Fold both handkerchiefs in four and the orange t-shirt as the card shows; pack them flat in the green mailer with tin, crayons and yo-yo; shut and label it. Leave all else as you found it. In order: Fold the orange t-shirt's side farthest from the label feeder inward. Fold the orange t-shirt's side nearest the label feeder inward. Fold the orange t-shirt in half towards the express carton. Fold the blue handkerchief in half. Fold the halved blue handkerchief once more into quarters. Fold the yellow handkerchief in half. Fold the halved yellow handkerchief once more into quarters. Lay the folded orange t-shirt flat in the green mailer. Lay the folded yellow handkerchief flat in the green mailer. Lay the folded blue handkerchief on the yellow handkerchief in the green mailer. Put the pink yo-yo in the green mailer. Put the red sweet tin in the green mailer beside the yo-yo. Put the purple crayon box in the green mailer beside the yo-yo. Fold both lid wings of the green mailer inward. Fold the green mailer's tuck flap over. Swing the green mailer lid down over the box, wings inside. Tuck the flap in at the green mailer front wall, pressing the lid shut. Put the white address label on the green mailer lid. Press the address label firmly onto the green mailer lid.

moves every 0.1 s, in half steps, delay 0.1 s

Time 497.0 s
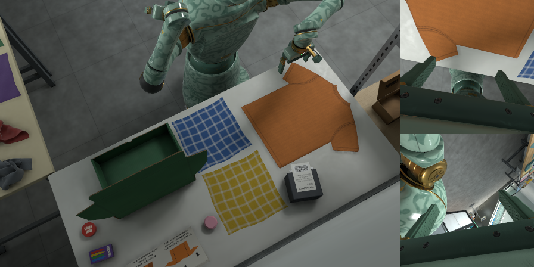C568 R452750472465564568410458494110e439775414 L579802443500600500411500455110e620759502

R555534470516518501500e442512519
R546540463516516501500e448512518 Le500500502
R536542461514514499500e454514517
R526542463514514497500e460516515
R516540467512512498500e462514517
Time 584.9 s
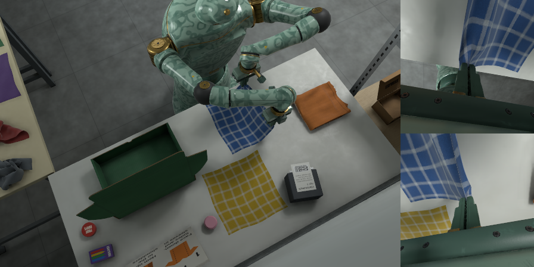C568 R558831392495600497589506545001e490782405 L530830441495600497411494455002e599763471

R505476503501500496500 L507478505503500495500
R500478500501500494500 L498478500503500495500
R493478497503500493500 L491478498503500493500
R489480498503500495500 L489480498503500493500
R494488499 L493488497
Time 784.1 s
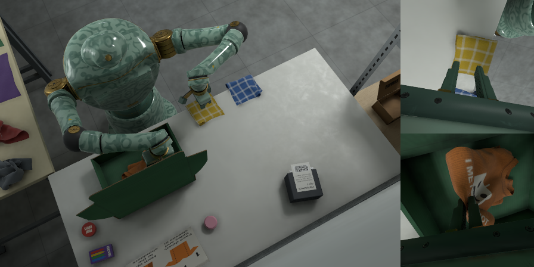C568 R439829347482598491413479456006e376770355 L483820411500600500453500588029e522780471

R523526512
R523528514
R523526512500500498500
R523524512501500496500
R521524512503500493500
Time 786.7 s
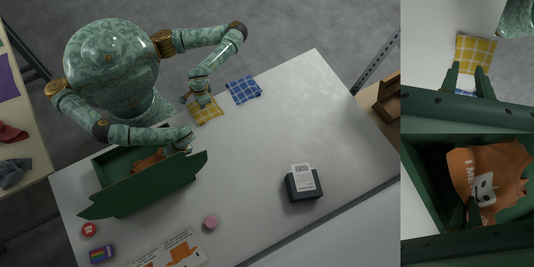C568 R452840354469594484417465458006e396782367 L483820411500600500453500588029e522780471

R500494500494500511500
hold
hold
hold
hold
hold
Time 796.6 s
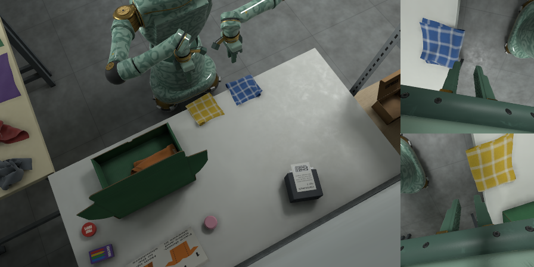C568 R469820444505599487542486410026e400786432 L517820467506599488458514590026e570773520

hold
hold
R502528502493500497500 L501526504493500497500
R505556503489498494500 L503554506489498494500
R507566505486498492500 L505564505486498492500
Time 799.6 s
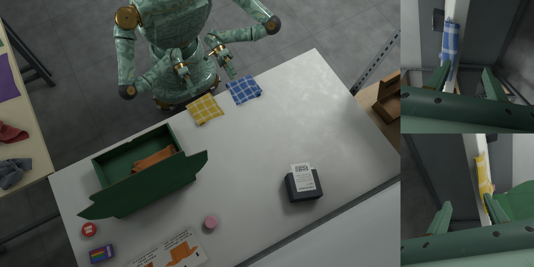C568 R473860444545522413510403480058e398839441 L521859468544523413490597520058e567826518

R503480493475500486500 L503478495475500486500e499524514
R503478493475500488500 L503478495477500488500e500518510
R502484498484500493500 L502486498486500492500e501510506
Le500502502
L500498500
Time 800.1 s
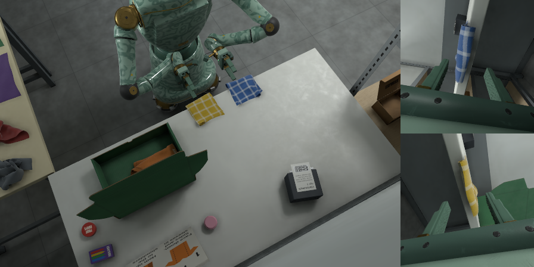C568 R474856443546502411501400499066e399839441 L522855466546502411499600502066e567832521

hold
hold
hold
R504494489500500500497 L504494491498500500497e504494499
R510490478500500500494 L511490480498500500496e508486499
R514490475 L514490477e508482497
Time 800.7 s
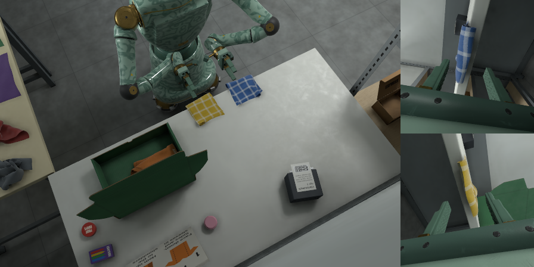C568 R474855442546502411501400498063e399838441 L522854466546502411499600501063e567831521

R512492477500500500496 L512492479500500500496e508482497
R511496480 L509494480e506484497
R509496482500500500496 L509496482500500500497e504486497
R509498484 L509498484e503486495
R509498484500500500496 L507498484500500500497
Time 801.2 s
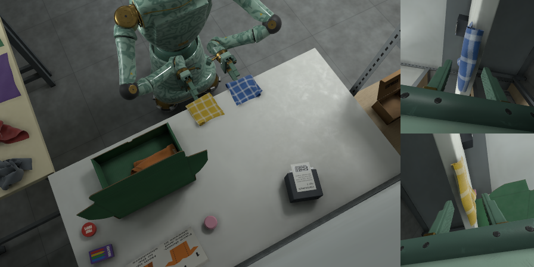C568 R477854436546502411500400498052e401832438 L526853459546501411499600501055e568827520

R507498484 L506498487
R506498487 L506498489
R502498491 L505500493
hold
hold
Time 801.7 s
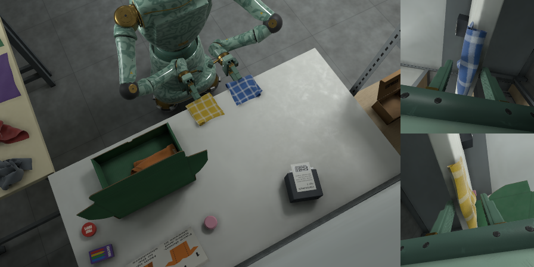C568 R479854432546501411500400499048e402829437 L528853456546501411499600501052e569824519

hold
R500498502500500500491 L500498500500500500490
R500498500500500500483 L500496500500500500481
hold
R500498500 L500498500
R500498500500500500491 L500498500500500500490
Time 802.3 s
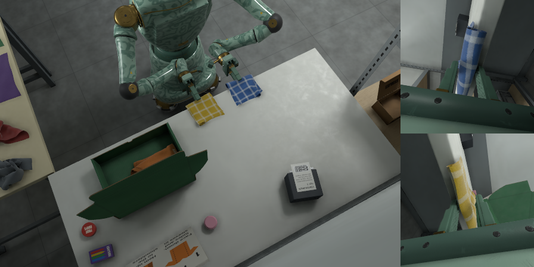C568 R479854431546502411500400498031e402829437 L528852456546501411499600501033e569824519

hold
hold
hold
R500498500500500500492 L500498500500500500490
hold
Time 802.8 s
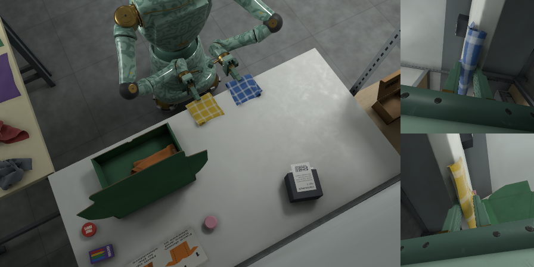C568 R479854431546502411501400498014e402829437 L528852456546501411499600501013e569824519

hold
R500500500500500500486 L500500500500500500493
L500500500500500500493
hold
R500498502 L498498502
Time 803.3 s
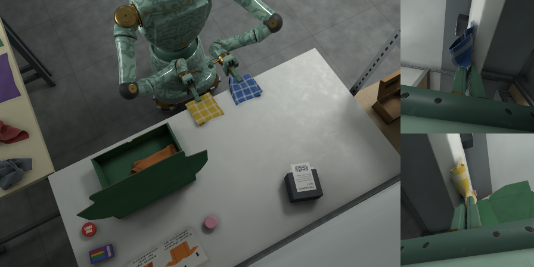C568 R479854431546502411501400498003e402829436 L528852455546502411499600501007e569823518

hold
hold
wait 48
R500488498511500506500 L502488498511500506500
R501476496521500512500 L503476495522500510500
R501468496525500514500 L501470496525500512500
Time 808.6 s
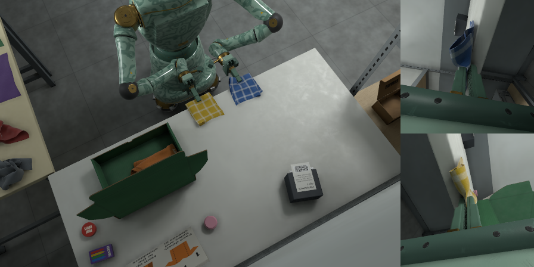C568 R480853431545506411502400495003e401828436 L528851455546506411497600505007e569822519

R503470495527502513500 L501470496525500514500e514450499
R503472493527502513500 L503472495527500513500e514444499
R502470491525500512500 L503472493527500513500e513444502
R504472491525500512500 L504472491525498514500e511446504
R504472491527500513500 L506472491527498515500
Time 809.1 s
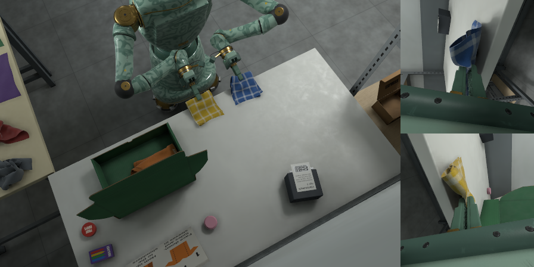C568 R480845429543533416515405471003e399819433 L529844453543533416486595529007e573808519

R506472489529500515500 L506472489527500515495
R507472484527500515500 L506472487527500515500
R507474482527500513500 L507472484527500515500
R507474484529500513500 L507472484527500513500
R507474484529500515500 L508472486527500513500
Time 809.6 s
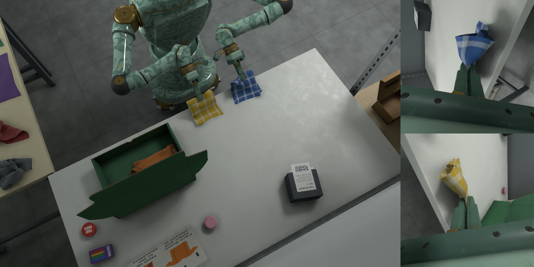C568 R482838425537558428527419448003e399807431 L531836450537559428473581552003e575795521

R508474486527500515500 L508474486527500515500
R508474486527500513500 L508474486527500515500
R506474489527500513500 L506472489527500515500
R504472491525500514500 L504472491525500514500
R503472493525500512500 L503472493523500512500
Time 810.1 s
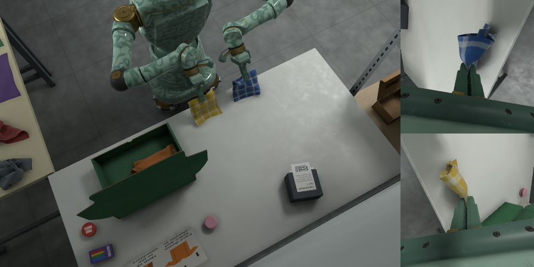C568 R485831421527580446536440429003e402797431 L533829446527580446464560571003e574786522

R503474493522500510500 L503474493523500512500
R503474493523500512500 L503474493523500512500
R503474493523502512500 L503474495522500510500
R501474496522502510500 L503474495522500510500
R501474496522500510500 L501474496523500512500
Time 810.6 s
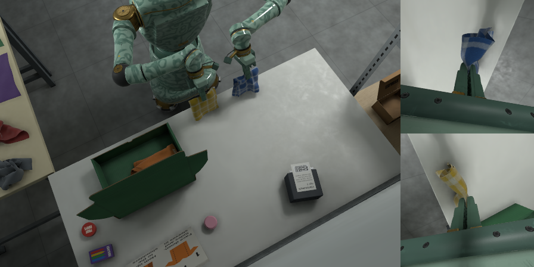C568 R486824419517592466542461418003e407789431 L534822444518592465458539582003e571780519

R501474496523500512500 L501472496523500512500
R502474498523500512500 L504474497523500512500
R500476500520500511500 L502476498520500511500
R500484500511500506500 L500484500511500506500
hold
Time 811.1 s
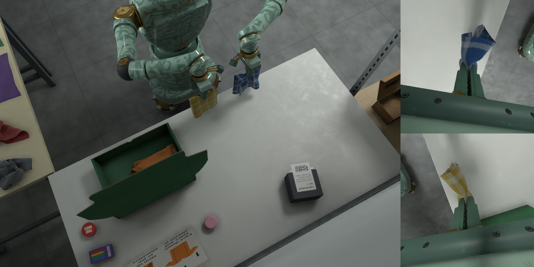C568 R486817418507599486545484412003e414781434 L534816442507599486455516588003e565775514

hold
hold
hold
L498498500502500500500
hold
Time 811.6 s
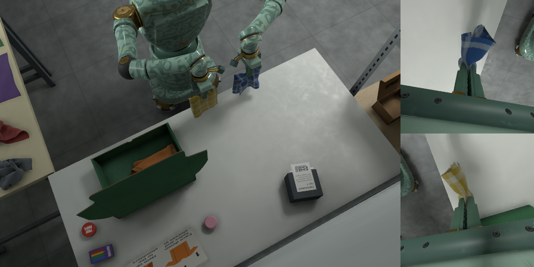C568 R486816418507599487545486412003e414781434 L534815442506599487455514588003e564774513

hold
L500500502
hold
hold
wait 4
R506488513496500499500 L509488525498500498500
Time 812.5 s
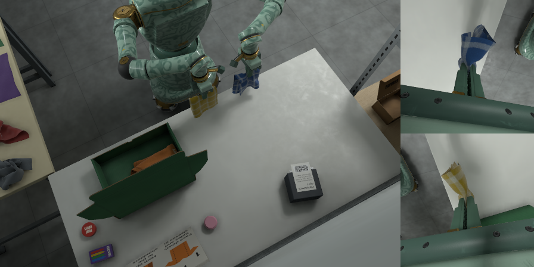C568 R486816418507599487545486412003e414781434 L534815442506599488455514588003e564774513

R513478524489500496500 L518480545496500499500
R516472532486500492500 L523476557496498499500
R517472527486500492500 L522476555496500499500
R517474525487500494500 L520478553498500498500
R517474527487500494500 L522478553498500498500
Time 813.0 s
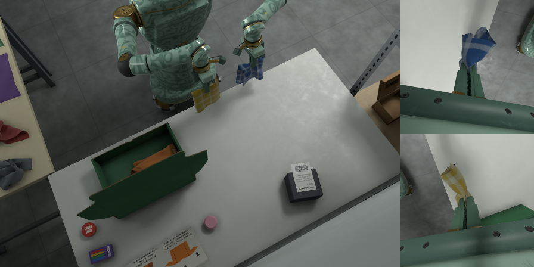C568 R490811423511597478544476414003e415777435 L539811453508598483455518588003e571772524

R516472530486500492500 L522478553497500496500
R516472530488500492500 L520476553495500497500
R515474528488498492500 L520478553
R517474527486498492500 L522478553498500498500
R517474527487500494500 L522478553496500499500
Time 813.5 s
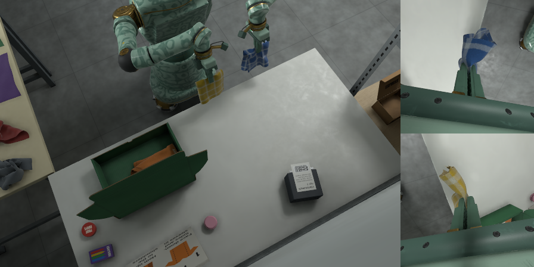C568 R494804430518593466542462418003e417772437 L545805467510597479456523587003e578770538

R515476526487500494500 L519478549496500499500
R509484517 L512486532
R501494506498500498500
hold
hold
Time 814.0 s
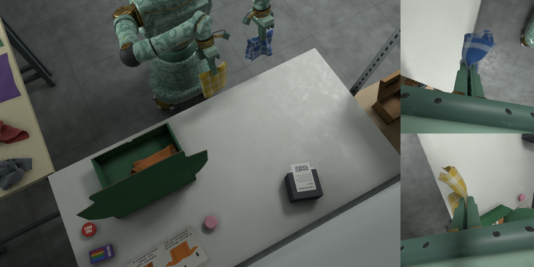C568 R498800435521588458540453421003e419768439 L550801477511597477456526586003e580770548

hold
hold
B501498500
B503495500
B505491500
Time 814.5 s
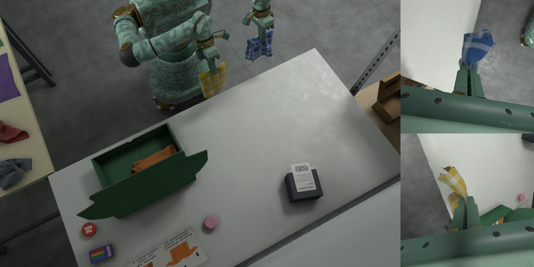C568 R498800435521588458540453421003e419768439 L549801477511597477456526586003e580770548

B507488500
B508485500
B510482499
B512479499
B513477500
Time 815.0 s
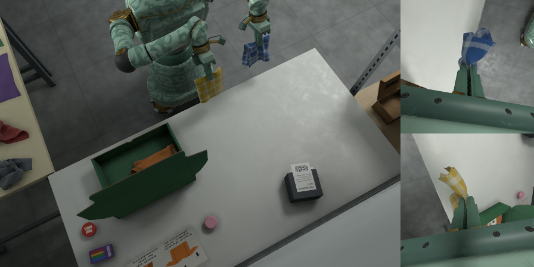C568 R493800428521588458540453421003e414768432 L545801470511597477456526586003e576770541

B514474500
B516472499
B517470499
B518468500
B519466500
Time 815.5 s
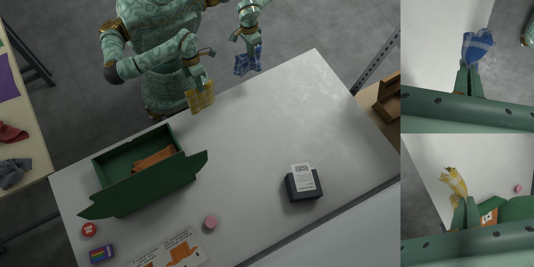C568 R483800414521588458540453421003e404768419 L535801455511597477456526586003e566770527

B520465499
B520464499
B520463499
B520463500
B521463500
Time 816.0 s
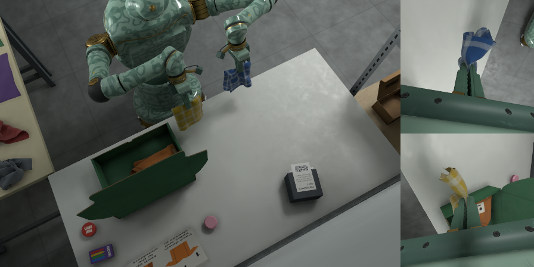C568 R470800396521588458540453421003e391768400 L522801437511597477457526586003e553770508

B521463499
B520464499
B519465499
B519466500
B518468500
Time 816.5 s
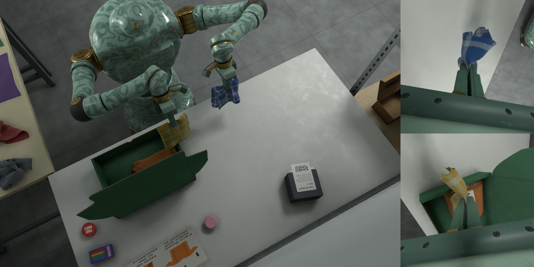C568 R457800377521588458540453421003e378768381 L509801418511597477457526586003e540770489

B517469499
B516471499
B515474500
B514476500
B512479500
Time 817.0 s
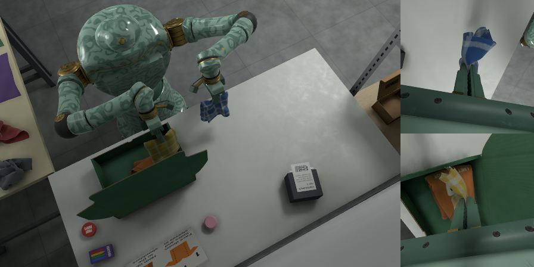C568 R445800361521588458540453421003e367768366 L498801402511597477457526587003e529770473

B510482500
B508484499
B507487499
B505491500
B503495500
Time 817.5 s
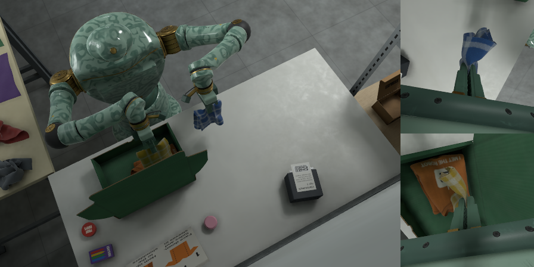C568 R439800352521588458540453421003e360768357 L491801393511597477457526587003e523770464

hold
hold
hold
hold
hold
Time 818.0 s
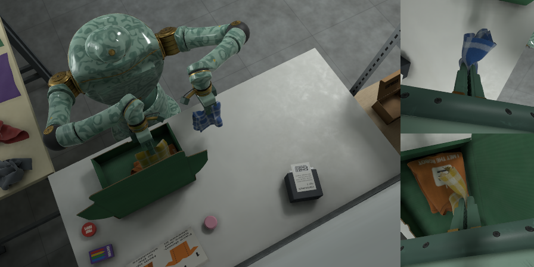C568 R438800351521588458540453421003e359768356 L491801391511597477457526587003e522770463

hold
hold
hold
hold
hold
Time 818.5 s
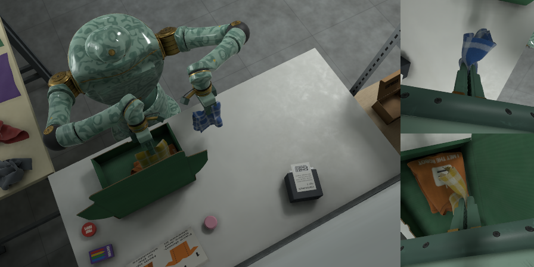C568 R438800351521588458540453421003e359768356 L491801391511597477457526587003e522770463

hold
hold
hold
hold
hold
R514510479493500497500
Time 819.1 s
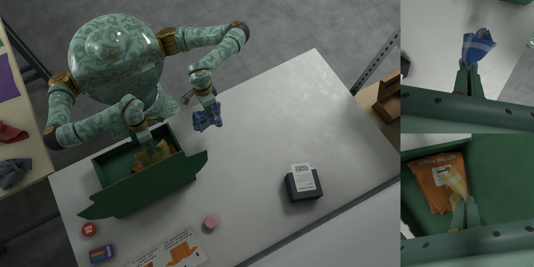C568 R438800351521588458540453421003e359768356 L491801391511597477457526587003e522770463

R531522458486500492500
R536528453484500491500
R533526457482498491500
R528524466482498491500
R523526471482498491500
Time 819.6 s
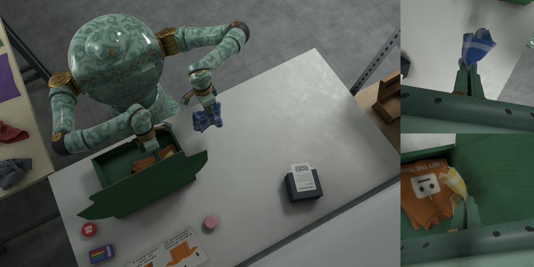C568 R446806340526581448537442428003e363776353 L491801391511597477457526587003e522770463

R518526476486500492500
R515526481491500496500
R514526485493500497500
R512526488495500497500
R508524488495500497500
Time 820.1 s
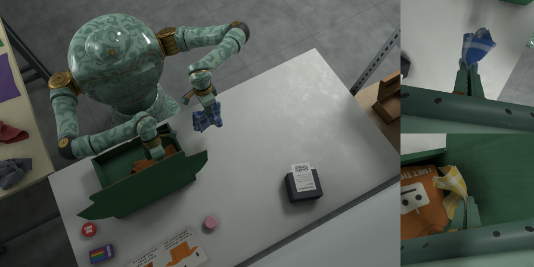C568 R451814334530574440534433434003e365784352 L491801391511597477457526587003e522770463

R505522493495500497500
R500520500495500497500
R497522507
R496520509
R494516511
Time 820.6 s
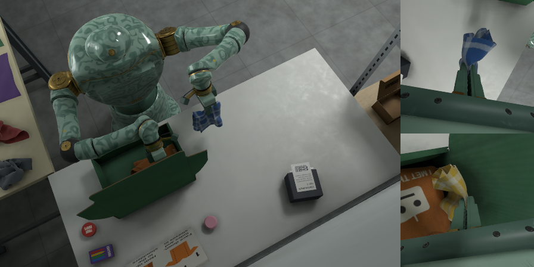C568 R452820334532572438532430436003e365789351 L491801391511597477457526587003e522770463

R492512514502500502500
R491510518
R490506522502500502500
R486506525502500502500
R486506525502500502500
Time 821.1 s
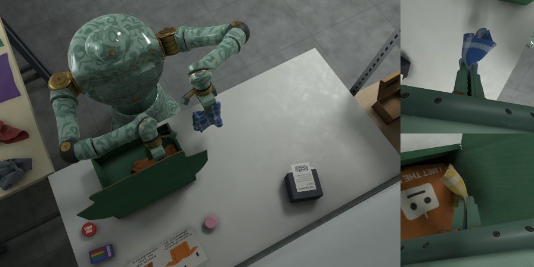C568 R449823338531573439533432435003e364790351 L491801391511597477457526587003e522770463

R487506527502500502500
R487508527505500503500
R485510527507500503500
R485512527507500503500
R485514529505500503500
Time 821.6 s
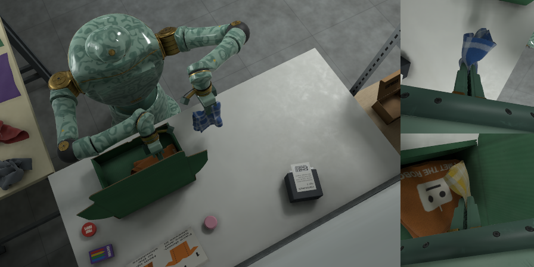C568 R446826345530576442534435432003e363789350 L491801391511597477457526587003e522770463

R487514529505500503500
R487514527507500503500
R487516527509500504500
R486516525509500504500
R488516525511500506500e502508500
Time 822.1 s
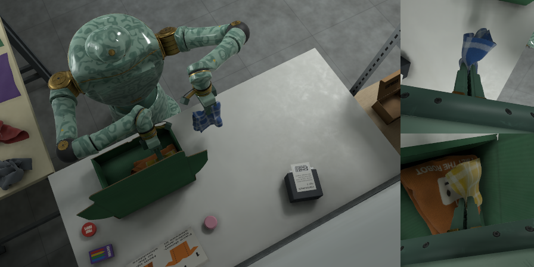C568 R442831353527580447537441428003e363788350 L490801391511597477457526587003e522770463

R488518525511500506500
R488520523511500506500
R488520523511500506500
R490520522513500506500
R490522522516500507500
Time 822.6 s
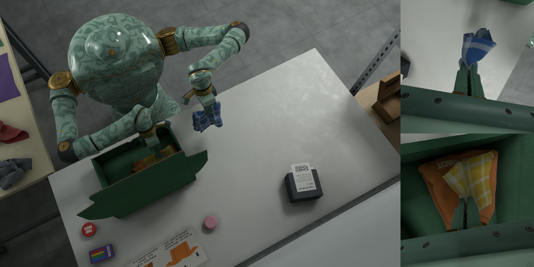C568 R439836359522587456540451423003e363789350 L491801391511597477457526587003e522770463

R489522518516500509500
R491520516516500507500
R494516513513500506500
R496512509511500506500
R497508507509500504500
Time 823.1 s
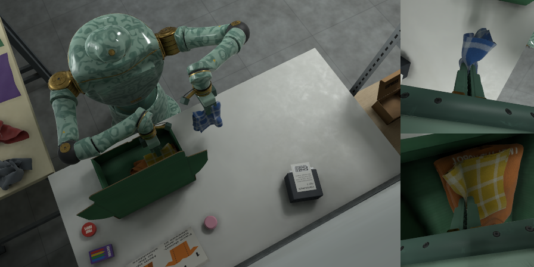C568 R437841363516593468543464417003e363791350 L491801391511597477457526587003e522770463

R499506504507500503500
R498502502504500501500
R498500502
hold
hold
hold
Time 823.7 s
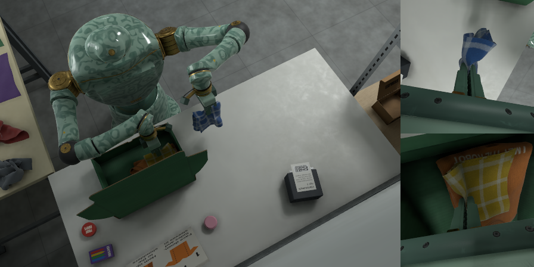C568 R436843364514595472543469415003e363792350 L491801391511597477457526587003e522770463

hold
R498498502500500500513
R498498502500500500518
R498496502
R497496505500500500523
hold
R497498505500500500506
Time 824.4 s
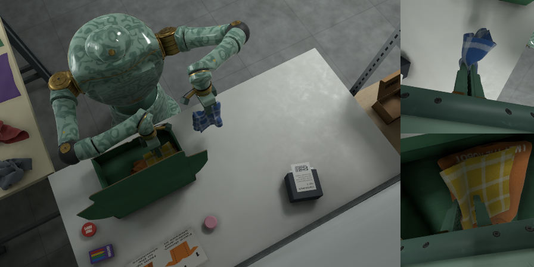C568 R436842365514595472543469415026e363792350 L491801391511597477457526587003e522770463

R497498505
R497496507
R498490509
R496482511
R494476511
